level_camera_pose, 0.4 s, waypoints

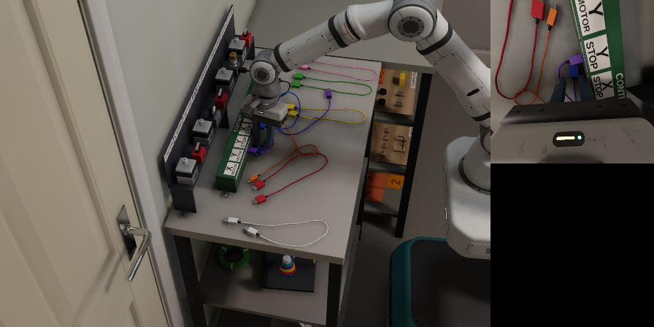R -28 1287 1267, -8 98 -16, -90 0 43, 25. Base. Camera 1314, -4 73 68, 100 6 0
R493822567492598484410500543025 B500500500

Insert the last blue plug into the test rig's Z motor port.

R494824569492598484410500543025
